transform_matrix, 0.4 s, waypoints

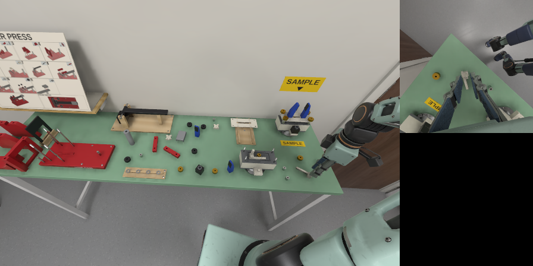R 414 -183 64, -1 0 -100, -94 34 1, 24. Base. Camera -6 156 653, 61 18 -77, 29 -96 0
matrix: -0.340 -0.941 -0.007 0.414 -0.941 0.340 0.001 -0.183 0.002 0.007 -1.000 0.064; gripper: 0.024
base: 0.000 0.000 0.000

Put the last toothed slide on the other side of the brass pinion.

matrix: -0.339 -0.941 -0.004 0.414 -0.941 0.339 -0.001 -0.183 0.002 0.004 -1.000 0.037
